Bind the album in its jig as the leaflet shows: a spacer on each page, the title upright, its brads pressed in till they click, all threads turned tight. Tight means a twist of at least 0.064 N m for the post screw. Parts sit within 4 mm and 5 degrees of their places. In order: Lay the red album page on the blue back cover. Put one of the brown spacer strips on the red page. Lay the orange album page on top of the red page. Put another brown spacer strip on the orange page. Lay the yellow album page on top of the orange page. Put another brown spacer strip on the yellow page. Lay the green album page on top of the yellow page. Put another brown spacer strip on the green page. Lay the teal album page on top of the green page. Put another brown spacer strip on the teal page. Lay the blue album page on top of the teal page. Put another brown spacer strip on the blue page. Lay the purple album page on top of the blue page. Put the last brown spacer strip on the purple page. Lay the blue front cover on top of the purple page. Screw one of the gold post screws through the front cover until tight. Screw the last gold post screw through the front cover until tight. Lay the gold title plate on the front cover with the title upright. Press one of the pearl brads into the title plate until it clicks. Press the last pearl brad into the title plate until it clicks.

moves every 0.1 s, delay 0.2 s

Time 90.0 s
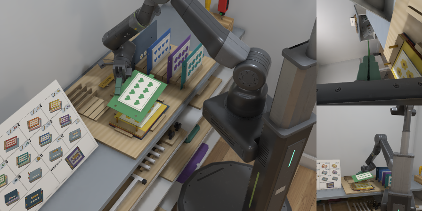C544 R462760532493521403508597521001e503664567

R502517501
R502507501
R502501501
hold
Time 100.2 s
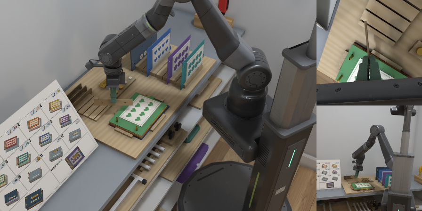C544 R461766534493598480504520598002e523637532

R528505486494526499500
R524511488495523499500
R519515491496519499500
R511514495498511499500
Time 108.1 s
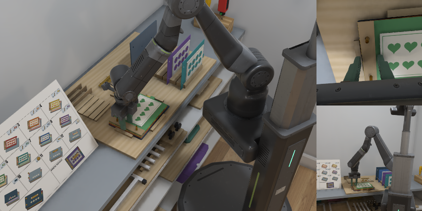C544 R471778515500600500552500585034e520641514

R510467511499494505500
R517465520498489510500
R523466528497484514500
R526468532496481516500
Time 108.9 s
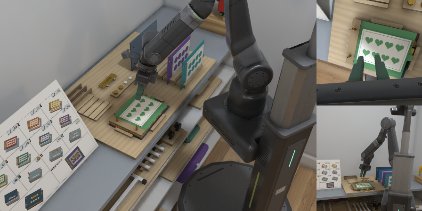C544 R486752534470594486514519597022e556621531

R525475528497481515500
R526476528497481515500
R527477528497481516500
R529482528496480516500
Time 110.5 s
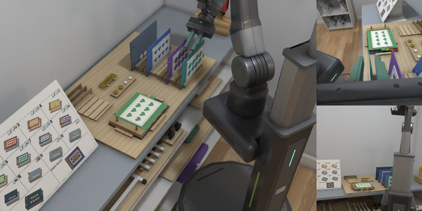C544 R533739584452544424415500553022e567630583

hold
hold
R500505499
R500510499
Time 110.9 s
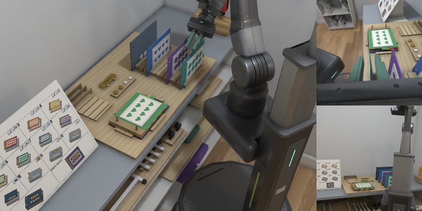C544 R533739584453545424415500553022e567630583

R500515499
R501519499
R501518499
R500513499
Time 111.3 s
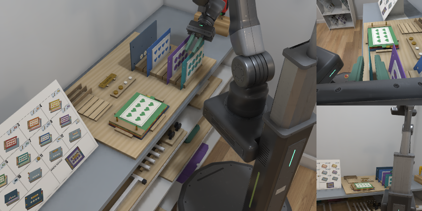C544 R533745584453545424415500553022e564634588

R500507499
hold
hold
R501500499500500500478
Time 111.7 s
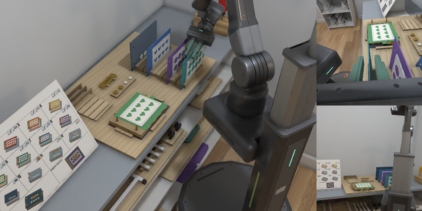C544 R533749584453545424415500553022e563636592

hold
hold
R500499499
hold
hold
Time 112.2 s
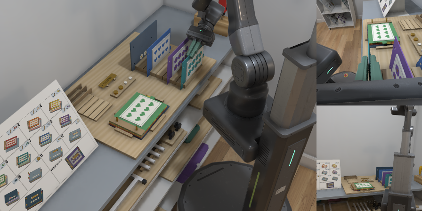C544 R533749584453545424415500553001e563636592

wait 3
R500499498
hold
hold
R501500498
hold
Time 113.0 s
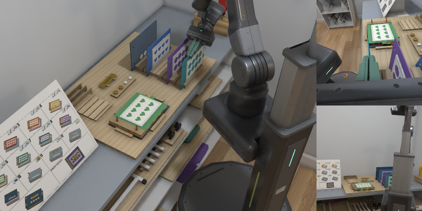C544 R533749584453545424415499553001e563636592

R501496498
R500486498
R500473498
R499459496
R497447494
R495442492499500499500
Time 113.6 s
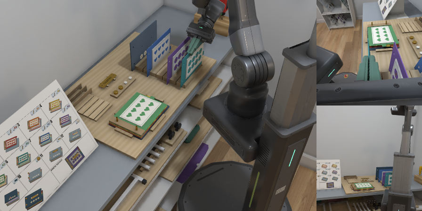C544 R533743583453545424415500553001e565633586

R491444490498500496500
R484452486496501492500
R475463481493502487500
R466474476490502481500
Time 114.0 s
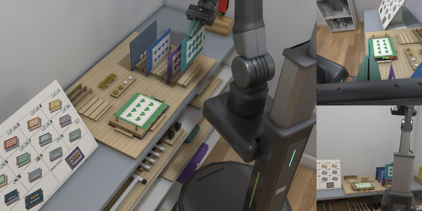C544 R530717579455546424415504553001e573621561

R460485472489502478500
R457495468489503478500
R457504465489504478500
R457512463489503479500
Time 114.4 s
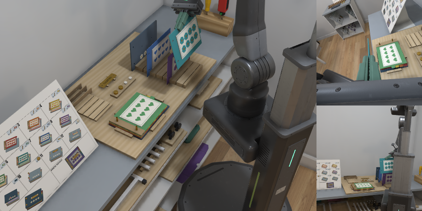C544 R515708568466547418423535553001e569620554

R457519462490503480500
R458525463490503480500
R460529466490503480500
R461535469491503481500
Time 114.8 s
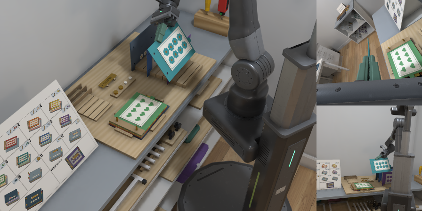C544 R496714552477543413441565548001e555623556

R463540472491503481500
R465543475491503480500
R467545479491504480500
R471547484491504480500
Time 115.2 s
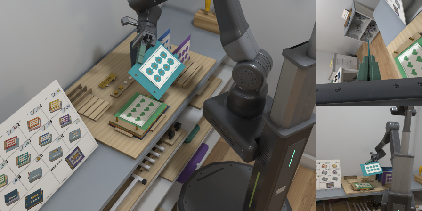C544 R480729539485536408466585539001e532635561

R474548489491503480500
R477549493491503481500
R482547496492503483500
R488541499494502487500
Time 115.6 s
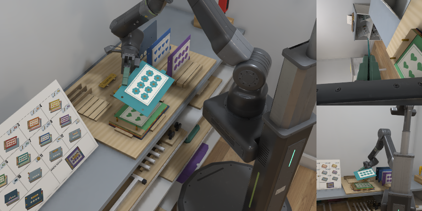C544 R467749532491527404495596527001e510654565

R493533501496502492500
R498524502
R502515502
R503507501
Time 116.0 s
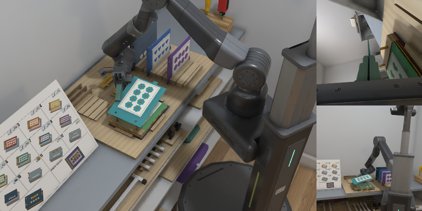C544 R461766532493520402512597519001e500669569

hold
hold
hold
hold
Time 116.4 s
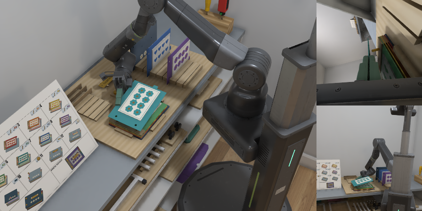C544 R462769533492520402512597519001e500671570

hold
R501498500
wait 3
R502501500
R503502501
R503503501
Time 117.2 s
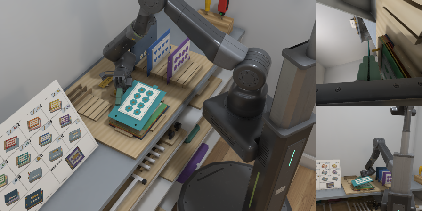C544 R462769533492520402512597519001e500671570

R502504500
R501504499
R501503499
R501502500
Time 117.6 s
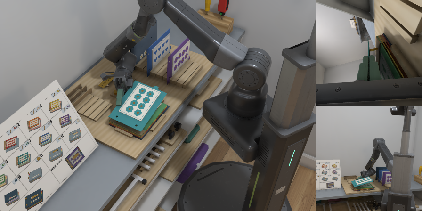C544 R462771533492520402512597519001e499672570

hold
hold
hold
R501500499501500499500
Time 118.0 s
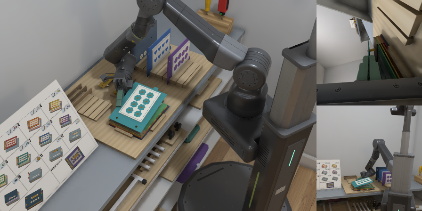C544 R462772533492520402512597519001e499673570

R501501499502500498500
R501502499504500498500
R501503499504500497500
R502503499504500497500
R501502500503500498510
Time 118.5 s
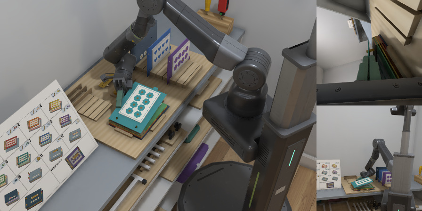C544 R462772533493524403514596523001e499672569

R501500500502500499508
hold
hold
hold
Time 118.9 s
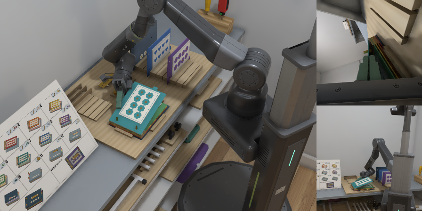C544 R462773533493528404517595527011e499671569

R501499500502499500500
R500499500505499500500
R499500500508499500500
R499501501509499499500
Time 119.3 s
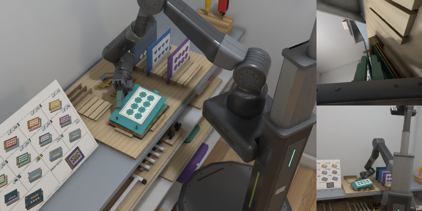C544 R462774533494530405517594529009e500669568

R497502502510499498500
R495503504509499499500
R494503504506499500500
R493501504504499500500
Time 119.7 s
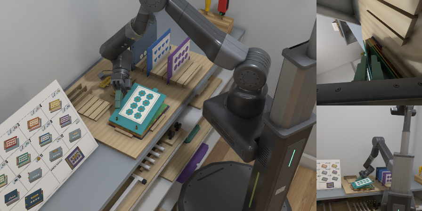C544 R461774534496543410518589541009e501666564

R493495504504499499500
R494490504505499499500
R496487502507499500500
R498487501507499500500
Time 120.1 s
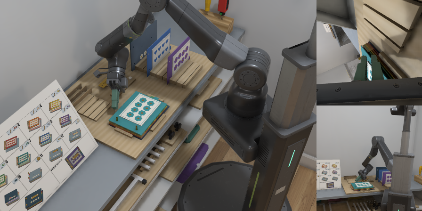C544 R457774536498549413518586548008e501664562

R500491500505500500500
hold
R501499499500500500500
hold
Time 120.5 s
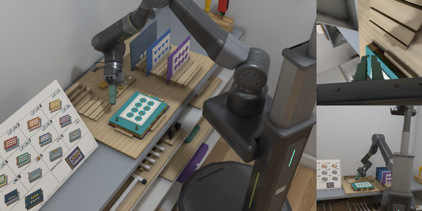C544 R456770536499556417518582555008e504659560

R501498500501499500509
R498494500504495503500
R495489500508490506500
R491485501512485508500
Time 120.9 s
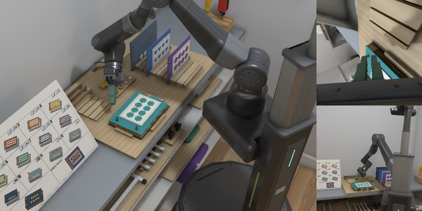C544 R456769536500557418517581556008e504659559

R488485503515481509500
R483490507516480510500
R478497510516480511500
R475502513516479511500
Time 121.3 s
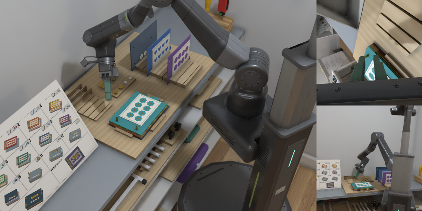C544 R451764537510572431492570571017e505655551

R474505514516479510500
R473505515516480510500
R472505515516480511500
R471505516516480511500
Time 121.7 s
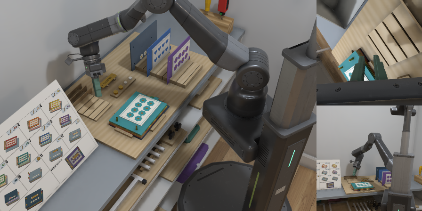C544 R439765543516587454459548578017e501659545

R471505515516480511500
R474507514516480511500
R478507513516480511500
R486508509514483510500
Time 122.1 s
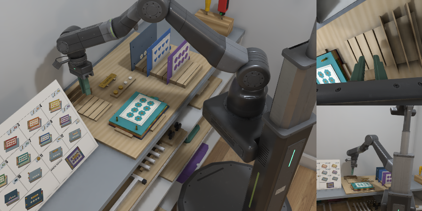C544 R426767550511597480431522569017e497663539

R493508505511487508500
R498505503506493505500
hold
hold
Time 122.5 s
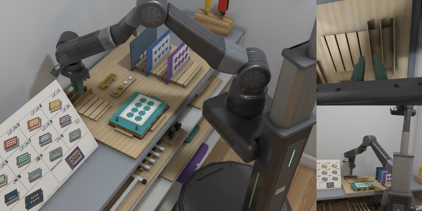C544 R421771553501600499415501553017e497663535

hold
R501504500
R501510500
R502516500
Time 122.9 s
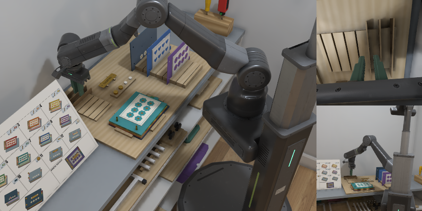C544 R420771554500600500415500552017e497663536

R502517499
R501514499
R501509500
R501504500
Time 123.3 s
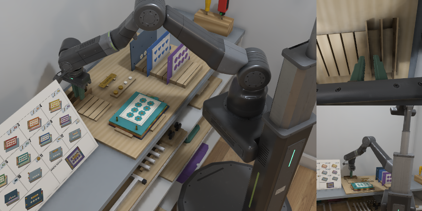C544 R421778554500600500415500553017e495667536

hold
hold
R501498500500500500483
hold
hold
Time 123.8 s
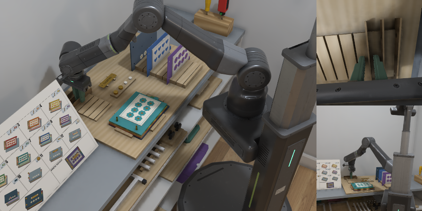C544 R421780554500600500415500553017e494668536

hold
hold
hold
R502490500500501500500
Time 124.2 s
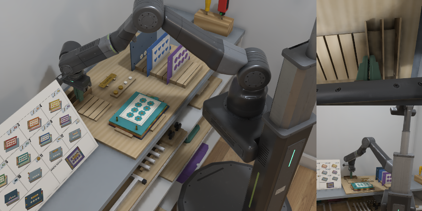C544 R421780554500600500415500553002e494668536

R504480499499503500500
R512473497498509500500
R521472494497516499500
R528478489496522498500
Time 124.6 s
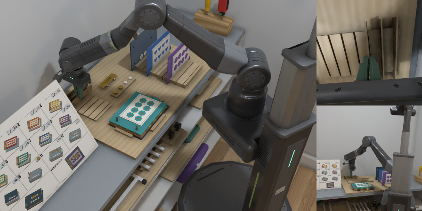C544 R423773553500600498419501558002e498662536

R533487485495525498500
R536494482494527499500
R537497481494528499500
R537498481494527498500
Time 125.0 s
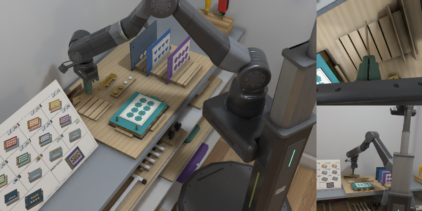C544 R436767547500600491445507583002e507651535

R537498481494527498500
R537498481494527498500
R537498480494527499500
R536498481494527499500
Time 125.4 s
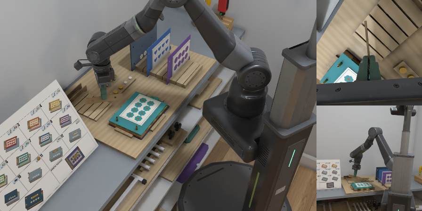C544 R450767540497599484478515596002e514644534

R536498482494527498500
R534501482494527498500
R532504483494527498500
R526509487495524499500
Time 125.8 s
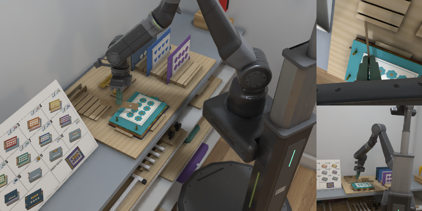C544 R467766531490597477524524594002e526634531

R519512491496519499500
R511512495498511499500
R505509498499504500500
R502505499
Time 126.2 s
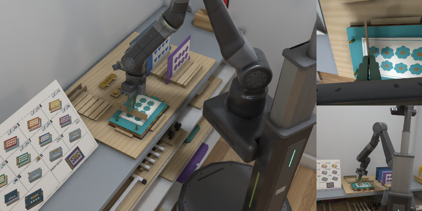C544 R475771527485596475550529582002e528633530

hold
R501500500500500500500
R501499501
hold
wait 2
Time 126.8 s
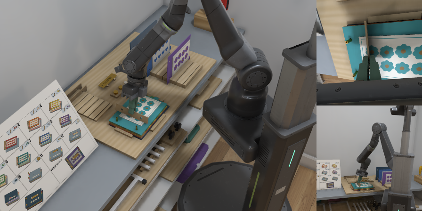C544 R475772527485596475550529581002e527634530

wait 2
R500500501500500500540
R500500501500500500540
R501499500500500500540
R501499500500500500540
R501499500500500500531
hold
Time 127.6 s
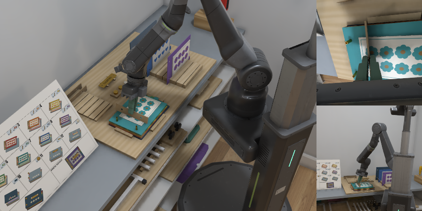C544 R475772527485596475550529581025e527634530

hold
R501500500
R501501501502500499500
R502503502506500496500
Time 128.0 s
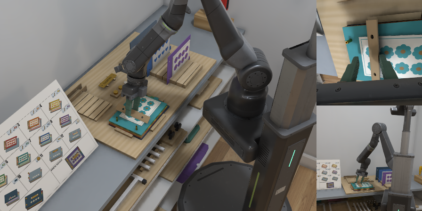C544 R475772527485596475550529581046e527634530

R503506503510500494500
R503508503514500492500
R503508504514500492500
R503506504511500494500
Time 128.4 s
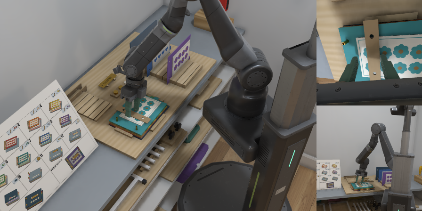C544 R476774528492599486552517584046e525636525

R503504504507500496500
hold
hold
hold
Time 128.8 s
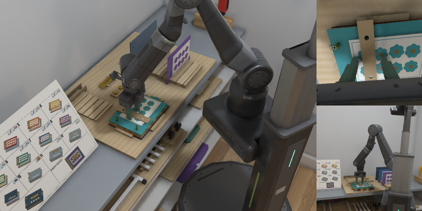C544 R477777529500600499553501585046e522638521

hold
R500500500500500500460
R500500500500500500460
R501500500500500500460
R501500500500500500463
hold
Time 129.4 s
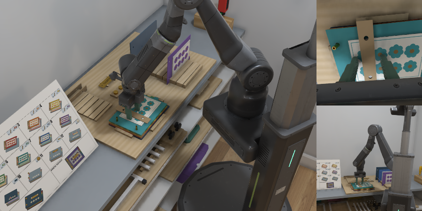C544 R477777529500600500552500585028e522638521

hold
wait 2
R499494496
R497488490
R495485483
